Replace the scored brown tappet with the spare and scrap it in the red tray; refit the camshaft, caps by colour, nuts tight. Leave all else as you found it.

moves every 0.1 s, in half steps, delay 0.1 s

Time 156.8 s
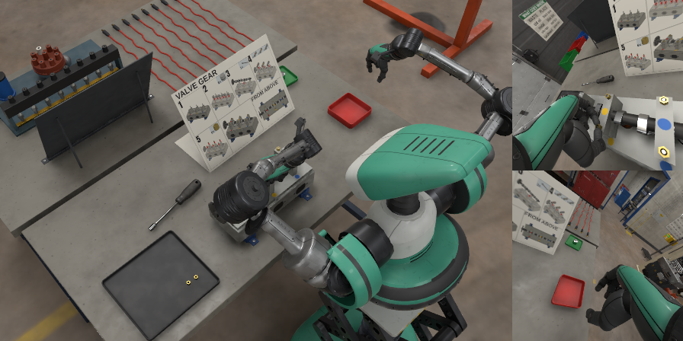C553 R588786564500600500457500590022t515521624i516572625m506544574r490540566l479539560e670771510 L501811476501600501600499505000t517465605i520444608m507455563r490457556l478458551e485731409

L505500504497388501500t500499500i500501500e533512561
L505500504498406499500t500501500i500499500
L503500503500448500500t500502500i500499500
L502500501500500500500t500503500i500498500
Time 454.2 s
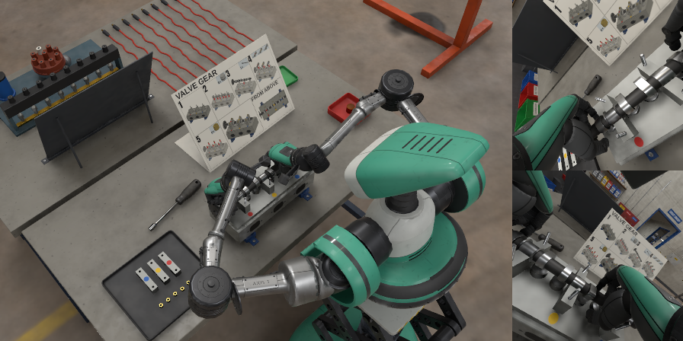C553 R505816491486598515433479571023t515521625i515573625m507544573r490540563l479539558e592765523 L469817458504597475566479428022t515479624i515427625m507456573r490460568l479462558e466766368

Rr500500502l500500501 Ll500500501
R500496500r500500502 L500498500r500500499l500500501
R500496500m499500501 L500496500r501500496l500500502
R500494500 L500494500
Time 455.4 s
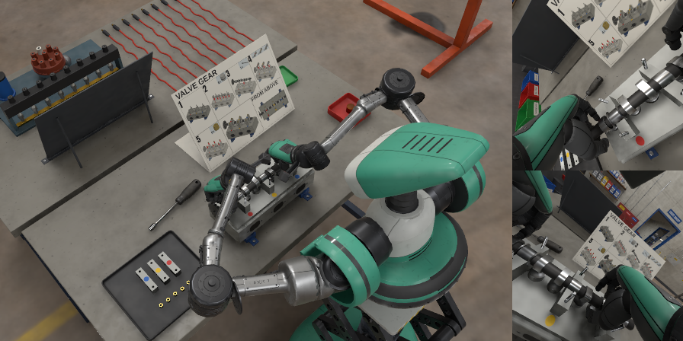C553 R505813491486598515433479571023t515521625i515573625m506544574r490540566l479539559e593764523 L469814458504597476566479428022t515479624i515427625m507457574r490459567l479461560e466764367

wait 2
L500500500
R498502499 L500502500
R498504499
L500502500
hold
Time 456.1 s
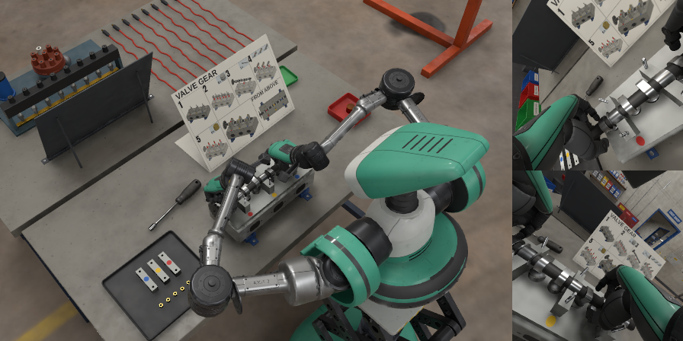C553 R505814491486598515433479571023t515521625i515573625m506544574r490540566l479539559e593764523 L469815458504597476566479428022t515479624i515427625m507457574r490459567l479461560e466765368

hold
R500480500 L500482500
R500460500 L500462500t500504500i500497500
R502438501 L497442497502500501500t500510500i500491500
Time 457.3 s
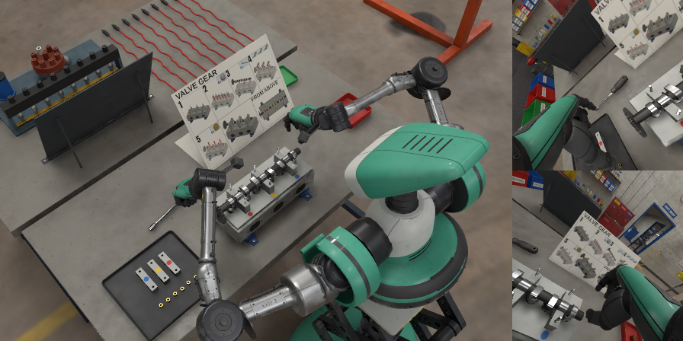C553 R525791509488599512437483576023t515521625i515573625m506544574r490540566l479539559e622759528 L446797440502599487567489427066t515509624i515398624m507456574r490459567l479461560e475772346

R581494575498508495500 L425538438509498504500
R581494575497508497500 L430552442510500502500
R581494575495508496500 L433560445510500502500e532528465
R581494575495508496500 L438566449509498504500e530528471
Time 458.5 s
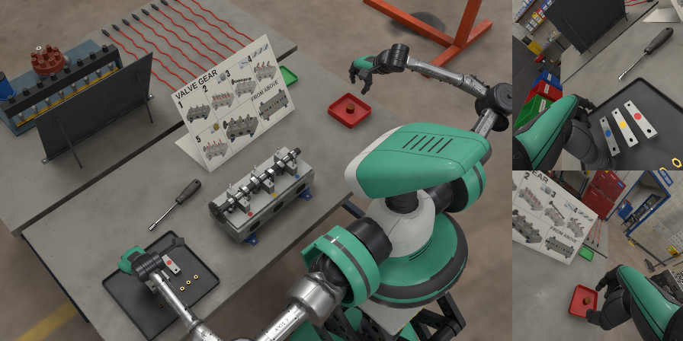C553 R577787556497600504451495587023t515521625i515573625m506544574r490540566l479539559e668771512 L411833413500600500568500427067t515509623i515397624m507456574r490459567l479461560e485781333

R546496543497508497500 L498514499
R537496533497508497500
R525498524497508497500
R514498514
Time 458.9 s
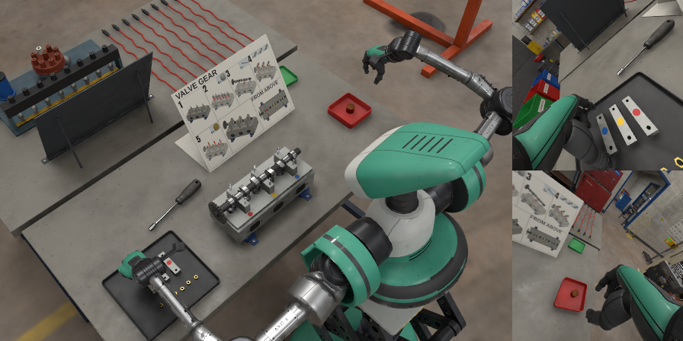C553 R587786564499600501456499590023t515521625i515573625m506544574r490540566l479539559e670772511 L411836413500600500568500427067t515509623i515397624m507456574r490459567l479461560e485781333

hold
R500500500500500500500
hold
hold
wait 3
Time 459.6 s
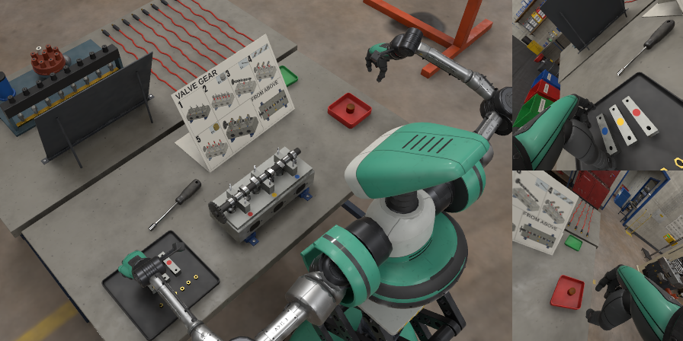C553 R588787565500600500457500590023t515521625i515573625m506544574r490540566l479539559e670772511 L411836413500600500568500427067t515509623i515397624m507456574r490459567l479461560e485781333

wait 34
L501516498
L499532497
L499534497
L500526500
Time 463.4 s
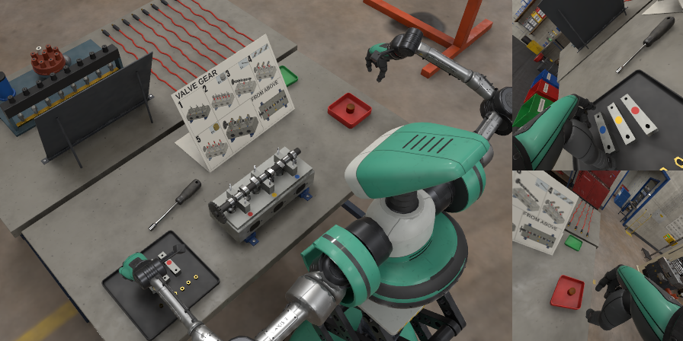C553 R588787566500600500457500590023t515521625i515573625m506544574r490540566l479539559e670772511 L411839412500600500568500427067t515509623i515397624m507456574r490459567l479461560e484781334

L500514500
hold
hold
Lt500494501i500506501
Lt500491501i500508501
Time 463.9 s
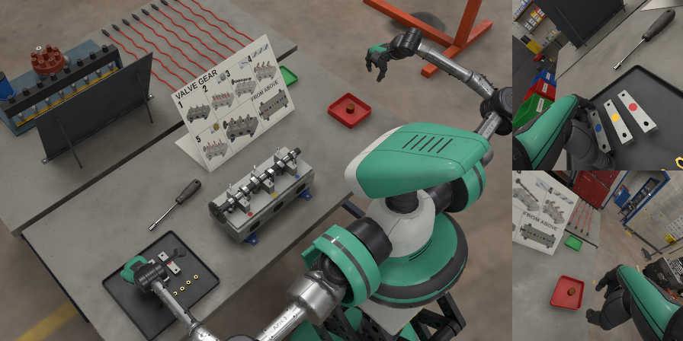C553 R588787566500600500457500590023t515521625i515573625m506544574r490540566l479539559e670772511 L411843412500600500568500427067t515509623i515397624m507456574r490459567l479461560e484781334

Li500507501
Lt500495500i500505500
Lt500499500i500501500
Lt500493501i500506501m500500499r500500498l500500499
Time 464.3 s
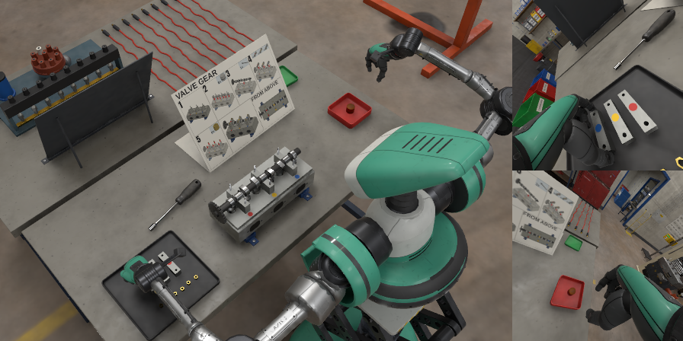C553 R588787566500600500457500590023t515521625i515573625m506544574r490540566l479539559e670772511 L411843412500600500568500427056t515501624i515404625m507456574r490459567l479461560e484781334

Lt500487501i500512501m500500497r500500497l500500497
Lt501484501i501515501r500500497l501500497
Lm500500497r500500497
Lt501484501i501515501m500500497r500500497l501499498
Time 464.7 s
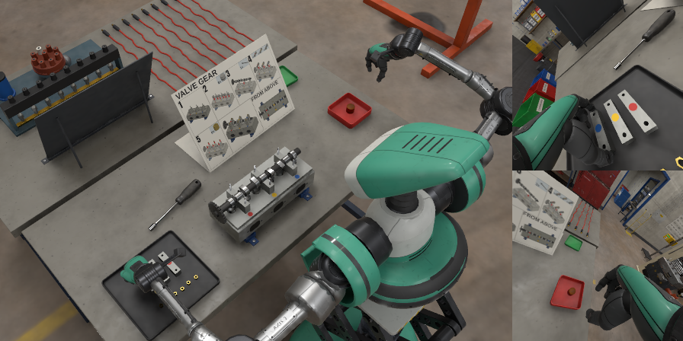C553 R588787566500600500457500590023t515521625i515573625m506544574r490540566l479539559e670772511 L411843412500600500568500427054t515500625i515406626m507456571r490460563l479461557e484781334

Lm500500497r500500497l500500498
Lm500500497r500500497l500500498
Lm500500497r500500497l500500498
L500496500
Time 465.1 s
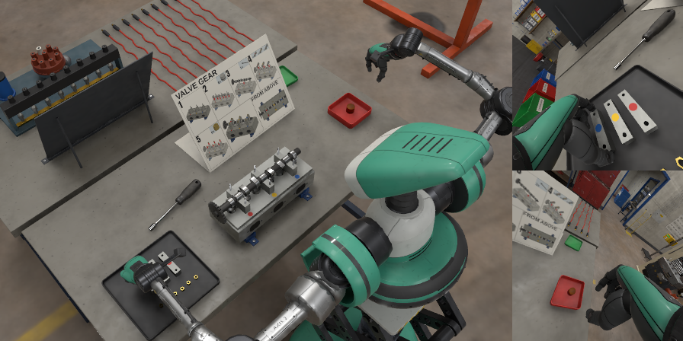C553 R588787566500600500457500590023t515521625i515573625m506544574r490540566l479539559e670772511 L411843412500600500568500427053t515500625i515406626m507456567r490460560l479460554e484781334

L500478500m500500497r500499497l500499498
L504456501
L513436511
L526424522m500499498r499499499l500499499
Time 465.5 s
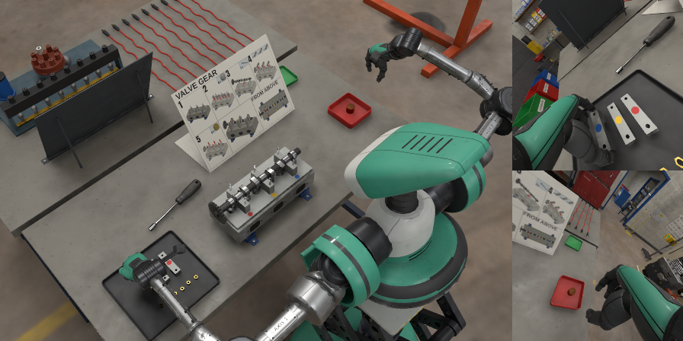C553 R587787566500600500457500590023t515521625i515573625m506544574r490540566l479539559e670772511 L411837413500600500568500427053t515500625i515406626m507456564r491459557l479459552e485781333

L539418534
L548418542e495502507
L553422546
L555424548
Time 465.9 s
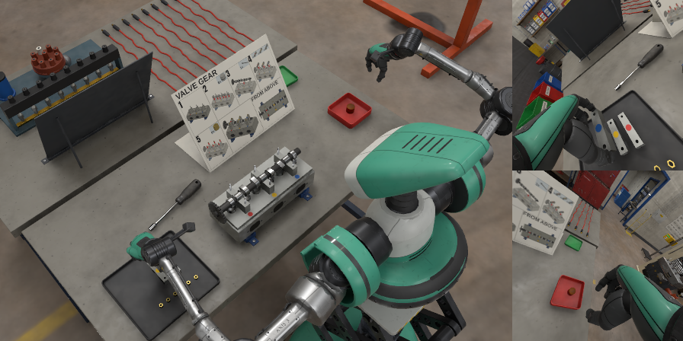C553 R588787566500600500457500590023t515521625i515573625m506544574r490540566l479539559e670772511 L421818421499600500568501427054t515500625i515406626m507455563r490458556l478458551e485781333

L556426549
L559430552
L563436555
L566446557
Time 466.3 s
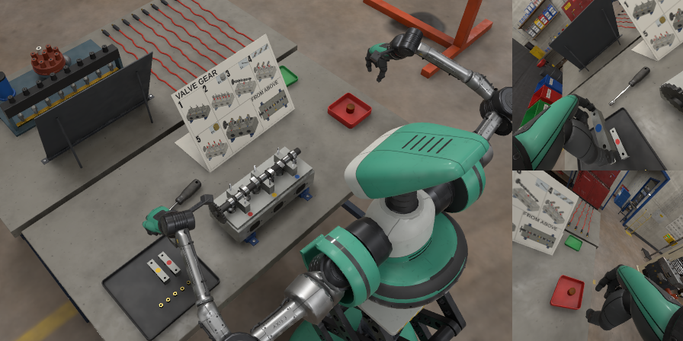C553 R588786565500600500457500590023t515521625i515573625m506544574r490540566l479539559e670772511 L434803432499600500568501427054t515500625i515406626m507455563r490458556l478458551e480777338

L571458561
L574468564
L578480565
L579492568498500499500
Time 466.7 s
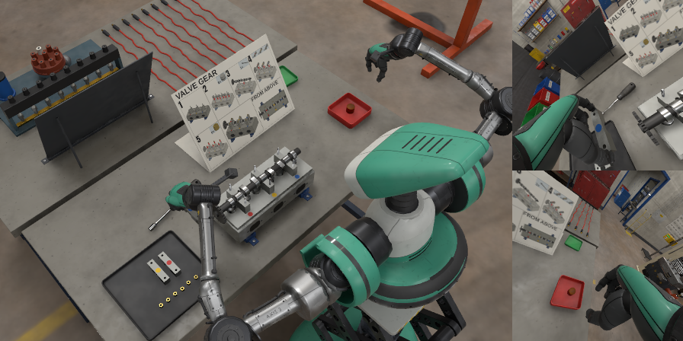C553 R588787565500600500457500590023t515521625i515573625m506544574r490540566l479539559e670772511 L450796446499600500568501427054t515500625i515406626m507455563r490458556l478458551e475772346

L579498568e473462556
L579500568e476458559
L579498568e477456566
L577500567
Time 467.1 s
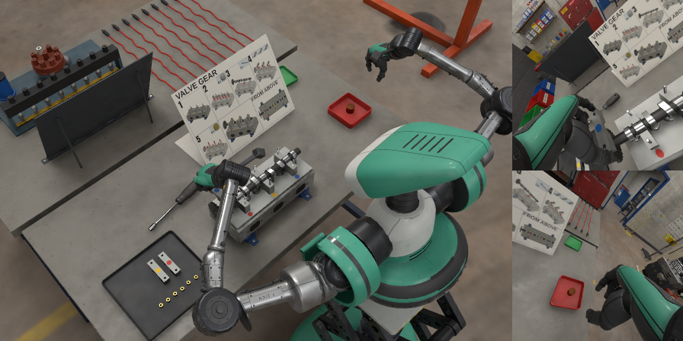C553 R588787565500600500457500590023t515521625i515573625m506544574r490540566l479539559e670772511 L468796460499600500568500427054t515500625i515406626m507455563r490458556l478458551e469764360

R500496500 L577498567
L580500566
L580498566e497460593
L579498568e503462595
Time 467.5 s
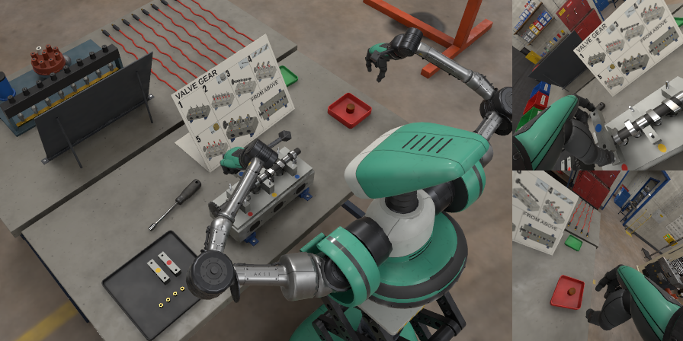C553 R588786565500600500457500590023t515521625i515573625m506544574r490540566l479539559e670772511 L485795475500600500568500427054t515500625i515406626m507455563r490458556l478458551e467755379

L579498568e512466600
L577498567e519466597
L574502564500498500500
L569502560
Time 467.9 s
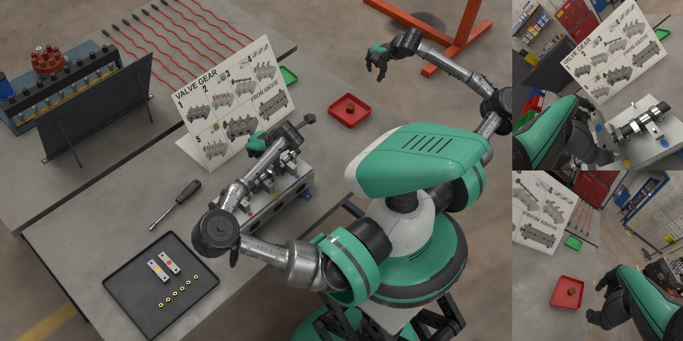C553 R588786565500600500457500590023t515521625i515573625m506544574r490540566l479539559e670772511 L502795489500600499569500427054t515500625i515406626m507455563r490458556l478458551e471748400

L561506553
L552510543
L536518529
L520526516e511500523
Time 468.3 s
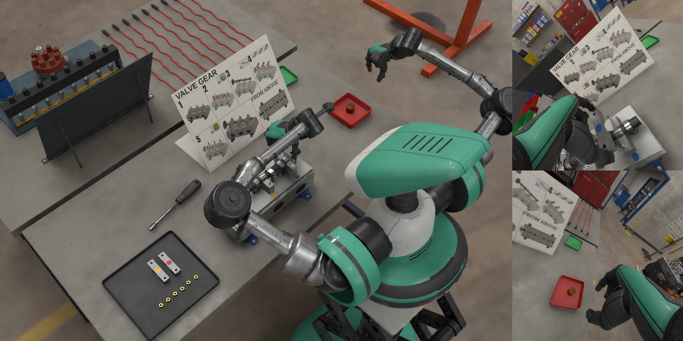C553 R588787566500600500457500590023t515521625i515573625m506544574r490540566l479539559e670772511 L513798499500600499569500428054t515500625i515406626m507455563r490458556l478458551e476747414

L506522507
L500510500
L501504498
hold
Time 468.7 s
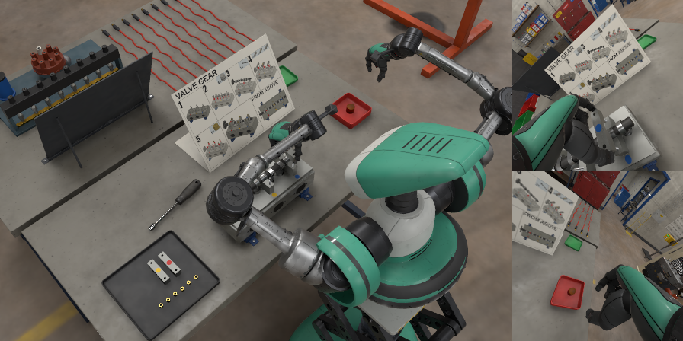C553 R588786565500600500457500590023t515521625i515573625m506544574r490540566l479539559e670772511 L514801500500600500569500427054t515500625i515406626m507455563r490458556l478458551e477747415

hold
hold
L501502498
L499506497
L499508497
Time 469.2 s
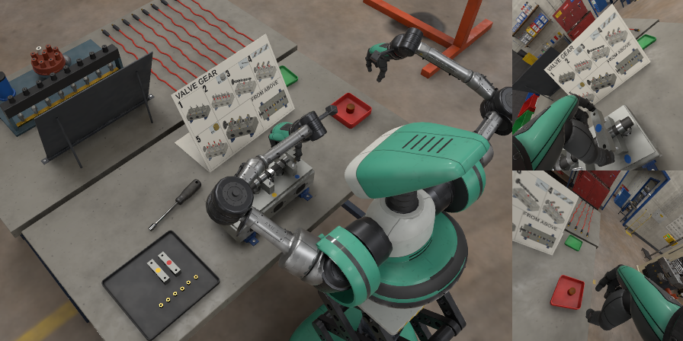C553 R588786565500600500457500590023t515521625i515573625m506544574r490540566l479539559e670772511 L514802500500600500569500427054t515500625i515406626m507455563r490458556l478458551e476748415

L501508498
hold
L500502500
hold
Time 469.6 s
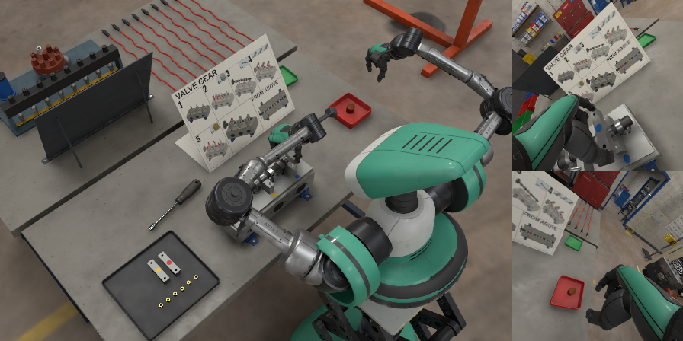C553 R588786565500600500457500590023t515521625i515573625m506544574r490540566l479539559e670772511 L514804500500600500569500427054t515500625i515406626m507455563r490458556l478458551e476748415

hold
L500508500
L501518498
L501524498
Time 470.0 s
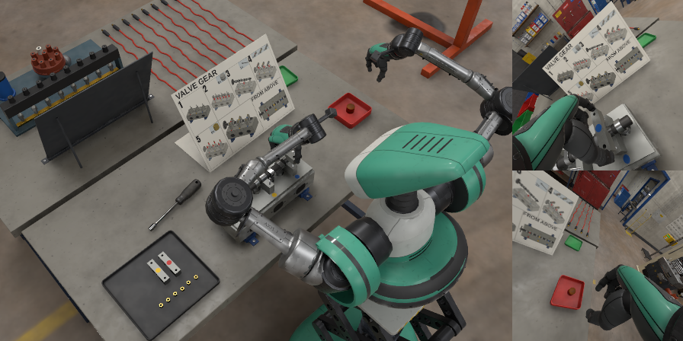C553 R588786565500600500457500590023t515521625i515573625m506544574r490540566l479539559e670772511 L514805500500600500569500427054t515500625i515406626m507455563r490458556l478458551e476748416

L500522500
L500518500
L501514498
L500508500
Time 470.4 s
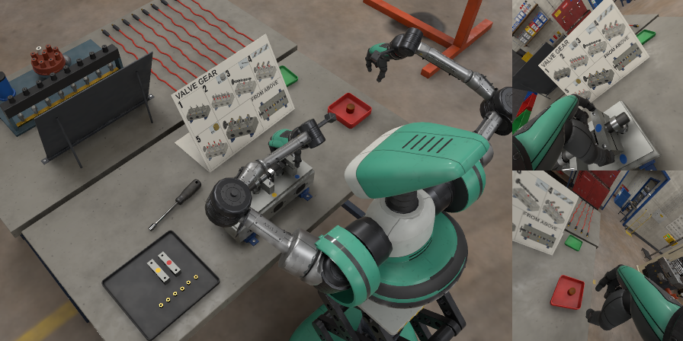C553 R588786565500600500457500590023t515521625i515573625m506544574r490540566l479539559e670772511 L514810499500600500569500427054t515500625i515406626m507455563r490458556l478458551e476751416

L500502500
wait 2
Lt500492501i500508501
Lt500499500i500500501
Lt500501500i500499500
Lt500501500i500499500
Lt500502500i500499500
Lt500503500i500498500
Lt500505500i500496500m500501504r500501503l500501501
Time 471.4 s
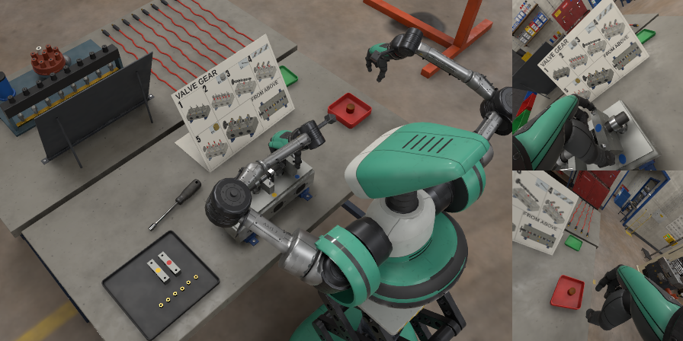C553 R588786565500600500457500590023t515521625i515573625m506544574r490540566l479539559e670772511 L514810499500600500569500427059t515503625i515403626m507455563r490458556l478458551e475751416

Lm500502507l501502505
Li500498500m500501508r500503504l500501503
L500500500m500500506r500501506
L500498500t500502499i500498499m500499504l500500502
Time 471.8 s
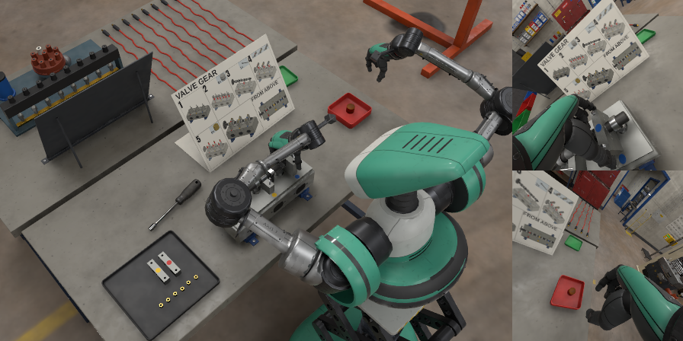C553 R588786565500600500457500590023t515521625i515573625m506544574r490540566l479539559e670772511 L514810499500600500569500427064t515507624i515399625m507457570r490460560l478460555e475751416

L500482500
L499464497i500497499m500500502r500500502
L488450487r500500502l500500502e498478476
L471444474
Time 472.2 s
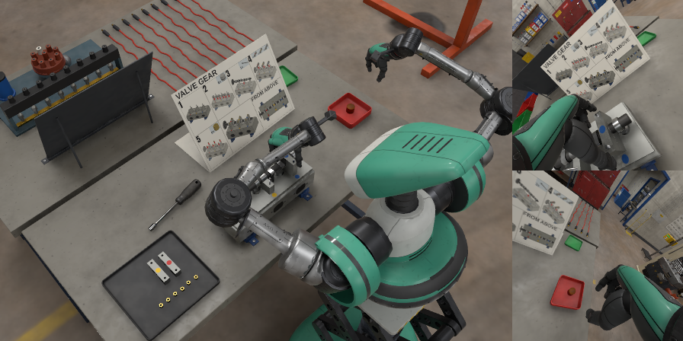C553 R588787566500600500457500590023t515521625i515573625m506544574r490540566l479539559e670772511 L514805499500600500569500427065t515509624i515400626m507456574r490460565l478460557e476750416

L448456455
L429474439l501500501
L421488432e468518398
L419496431500500500500l501501501e475524397
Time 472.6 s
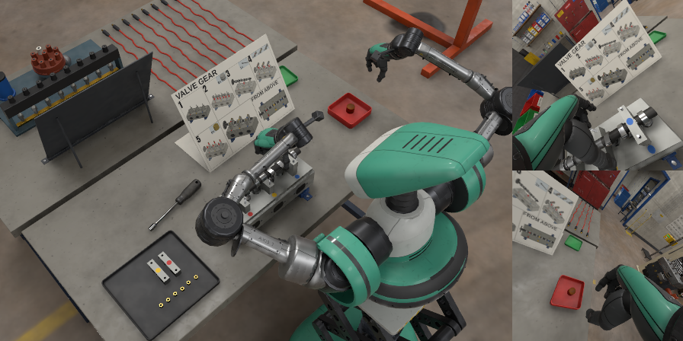C553 R588786565500600500457500590023t515521625i515573625m506544574r490540566l479539559e670772511 L501797489500600500569500427066t515509624i515399625m507457574r490460566l478460559e471749402

L420498429500500500500e482532395
L420500429e490536396
L419500431e499536401
L419500431e505540406
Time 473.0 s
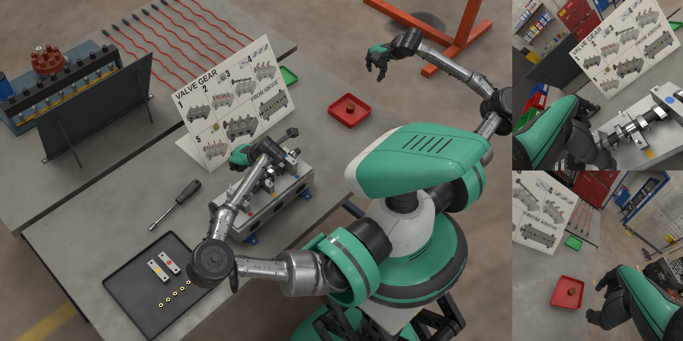C553 R588786565500600500457500590023t515521625i515573625m506544574r490540566l479539559e670772511 L481797472500600501569500427066t515509624i515399625m507457574r490460566l479461559e467757374

L419500431e513538409
L419500431
L419498431500500500500
L419500431
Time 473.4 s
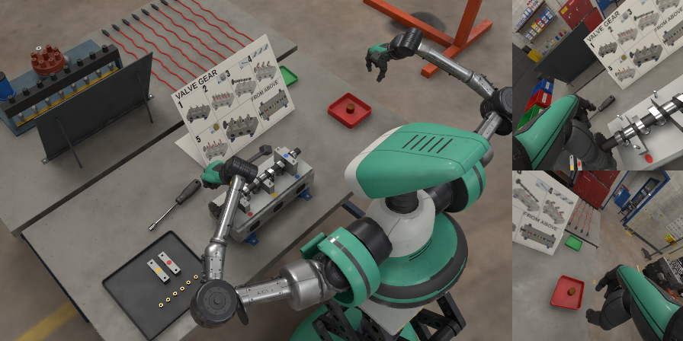C553 R588786565500600500457500590023t515521625i515573625m506544574r490540566l479539559e670772511 L463797457500600500569500427066t515509624i515399625m507457574r490460566l479461559e470766355

L417500431
L417502431
L421512432
L422522435
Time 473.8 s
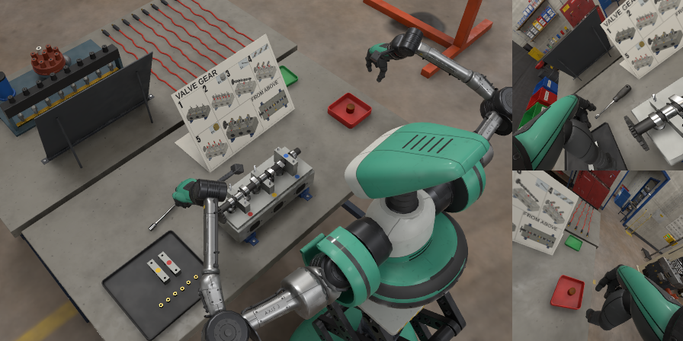C553 R588786565500600500457500590023t515521625i515573625m506544574r490540566l479539559e670772511 L448798444500600500569500427066t515509624i515399625m507457574r490460566l479461559e475772346

L425538438
L431552440
L437566445e525524473
L444574451e523522479
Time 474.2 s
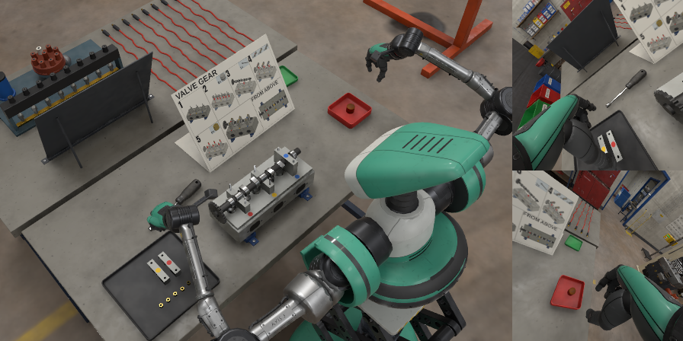C553 R588786565500600500457500590023t515521625i515573625m506544574r490540566l479539559e670772511 L430809430500600500569500427066t515509624i515399625m507457574r490460566l479461559e482778336

L450578458e517518483
L455574462e512510490
L463572467e510508491
L472562477
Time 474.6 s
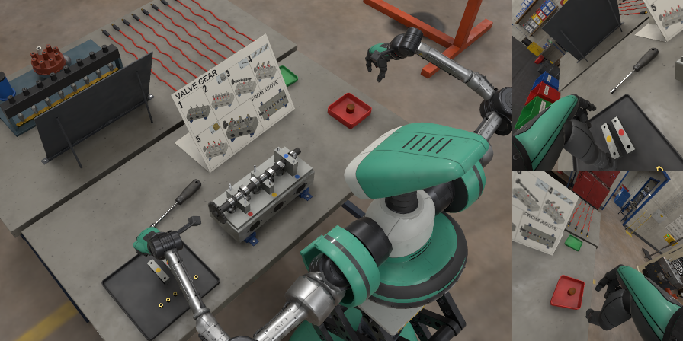C553 R588786565500600500457500590023t515521625i515573625m506544574r490540566l479539559e670772511 L420825421500600500569500427066t515509624i515399625m507457574r490460566l479461559e484781334

L484554485
L492544493
L497528497
L500512500
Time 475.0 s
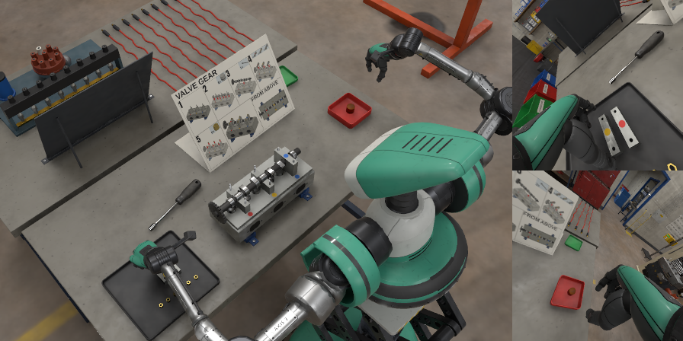C553 R588786565500600500457500590023t515521625i515573625m506544574r490540566l479539559e670772511 L418835419500600500569500427066t515509624i515399625m507457574r490460566l479461559e484781334

hold
L502500501
hold
hold
L503518499
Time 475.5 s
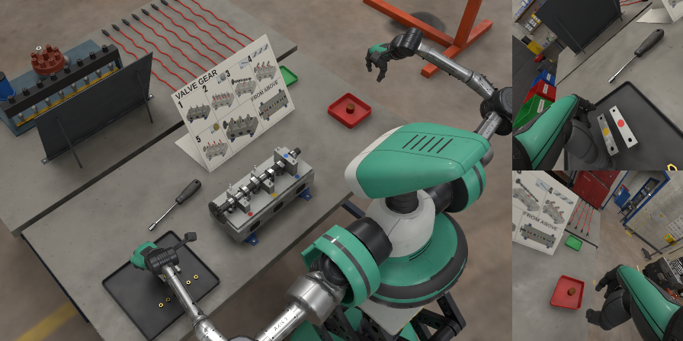C553 R588786565500600500457500590023t515521625i515573625m506544574r490540566l479539559e670772511 L418836420500600500569500427066t515509624i515399625m507457574r490460566l479461559e484781334

L503534499
L503534499
L501524498
L501514498
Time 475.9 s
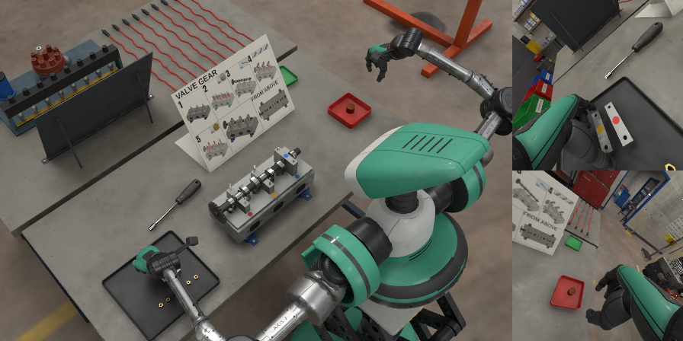C553 R588786565500600500457500590023t515521625i515573625m506544574r490540566l479539559e670772511 L418842419500600500569500427066t515509624i515399625m507457574r490460566l479461559e484781334

L500504500
hold
Lt500494501i500502500
Lt500492501i500504500
Lt500493501i500503500
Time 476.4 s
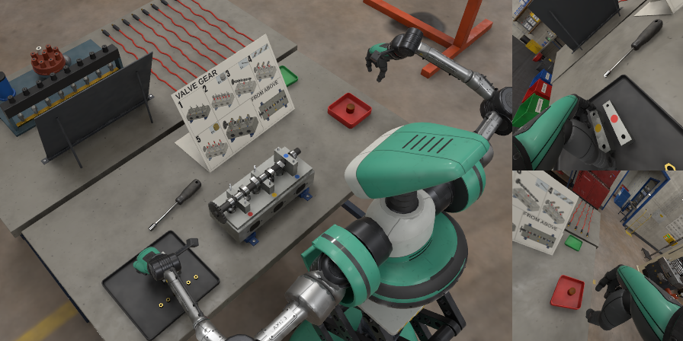C553 R588786565500600500457500590023t515521625i515573625m506544574r490540566l479539559e670772511 L418843419500600500569500427065t515508624i515400625m507457574r490460566l479461559e484781334

Lt500497500i500495499
Lt500494501i500499500m500500499r500499499
Lt500489501i500506501m500500497r500500497l500500498
Lt500486501i500512502
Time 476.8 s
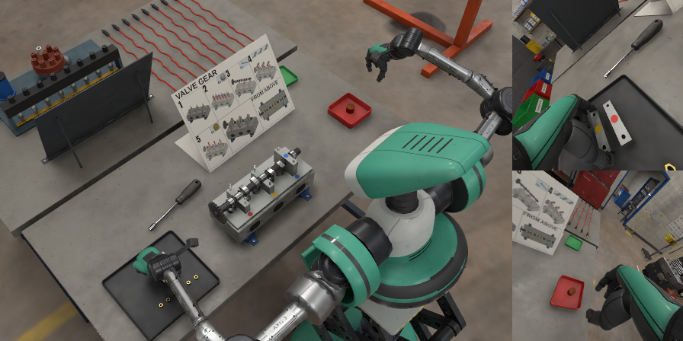C553 R588786565500600500457500590023t515521625i515573625m506544574r490540566l479539559e670772511 L418843419500600500569500427057t515501625i515402626m507457574r490460566l479461559e484781334

Lt500487501i500512502m500500497r500500497l501500497
Lt500486501i500513502m500500497r500500497
Lm500500497r500500497l501499497
Lm500500497r500500497
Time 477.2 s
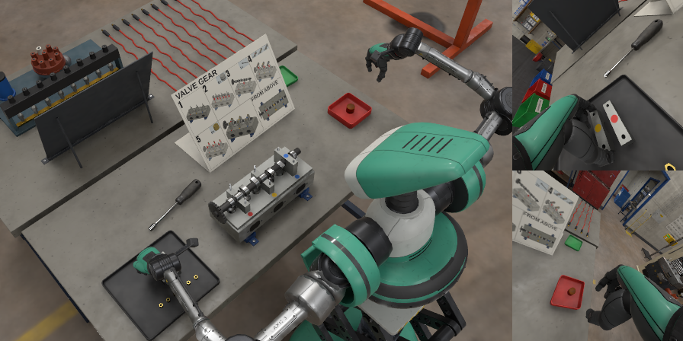C553 R588786565500600500457500590023t515521625i515573625m506544574r490540566l479539559e670772511 L418843419500600500569500427054t515500625i515404627m507457570r490460563l479461556e484781334

L500496500m500500497r500500497l500500498
L500478500m500500497r500499497l500500498
L502454501
L512434509m500500497r500499498l500499498
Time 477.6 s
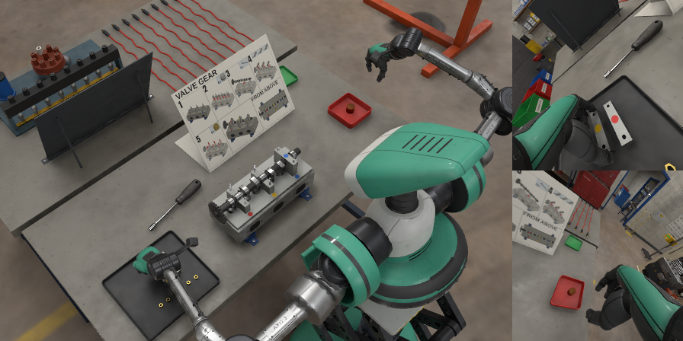C553 R588786565500600500457500590023t515521625i515573625m506544574r490540566l479539559e670772511 L418841419500600500569500427054t515500625i515404627m507456566r490460559l479460553e484781334

L522420517
L531412526e499504504
L539408534m500499499r500499499l500499499
L544408538
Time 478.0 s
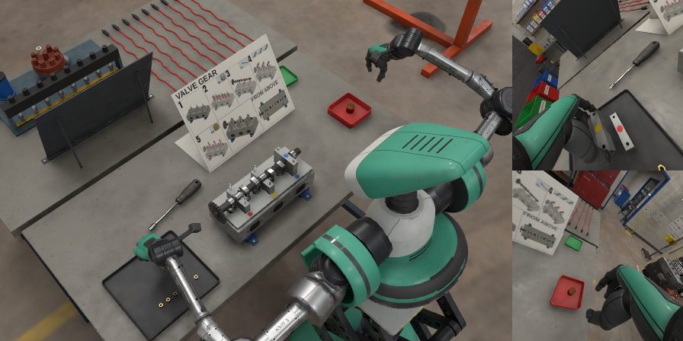C553 R588786565500600500457500590023t515521625i515573625m506544574r490540566l479539559e670772511 L424823423500600500569501427054t515500625i515404627m507456563r490459557l479459552e484781334

L547412539
L552418543t501486501m500499500r499498499
L557426547
L563440554
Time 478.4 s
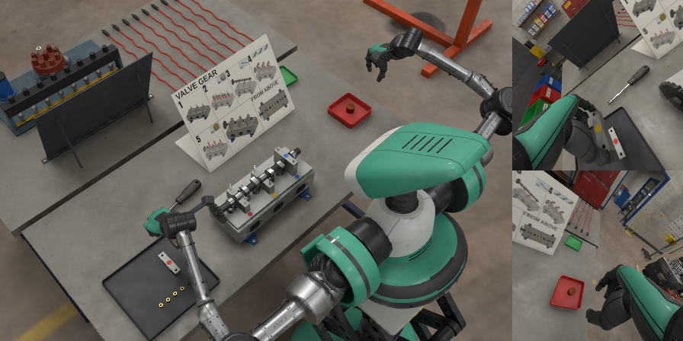C553 R588786565500600500457500590023t515521625i515573625m506544574r490540566l479539559e670772511 L434804432499600500569501428055t515500625i515404627m507455563r490457556l478458551e480777338

L571454561
L576470565
L580482566
L582492567
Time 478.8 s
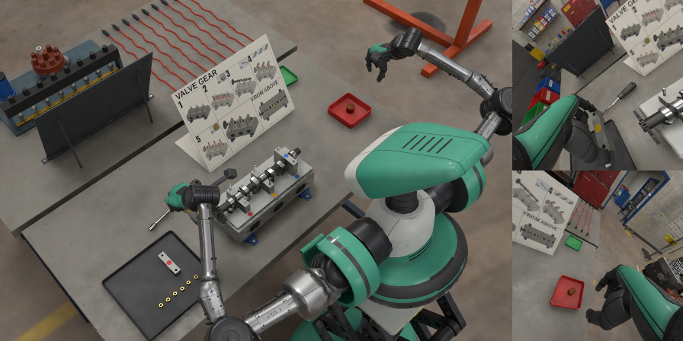C553 R588786565500600500457500590023t515521625i515573625m506544574r490540566l479539559e670772511 L450796445500600500569500428055t515500625i515404627m507455563r490457556l478458551e474771347

L582498567e476462553
L580500566
L580498566
L582500567
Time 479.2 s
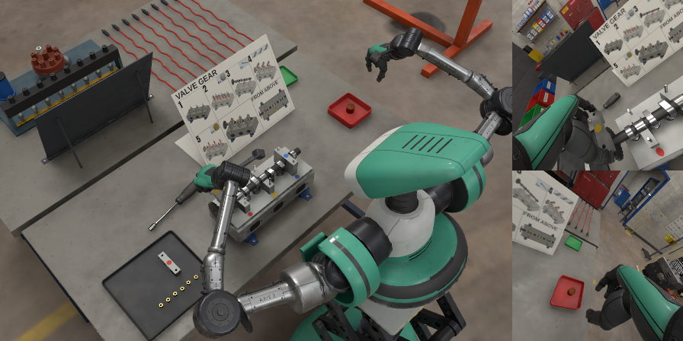C553 R588786565500600500457500590023t515521625i515573625m506544574r490540566l479539559e670772511 L467795459500600500569500427055t515500625i515404627m507455563r490457556l478458551e469763361

L582500567
L576500565e493458587
L571500561e500460585
L563502554e504468576
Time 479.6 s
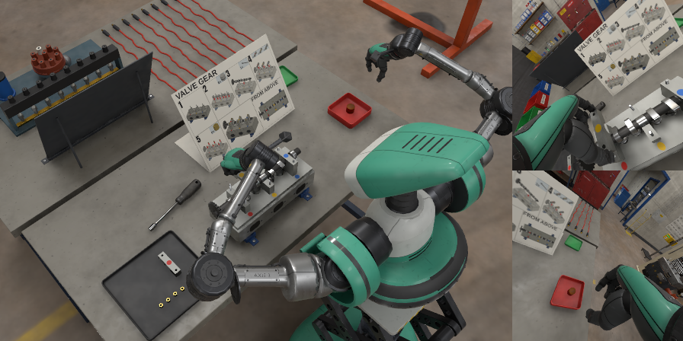C553 R588787565500600500457500590023t515521625i515573625m506544574r490540566l479539559e670772511 L485795474500600500569500427055t515500625i515404627m507455563r490457556l478458551e467754379

L554510544
L538520529
L520526516
L509520505
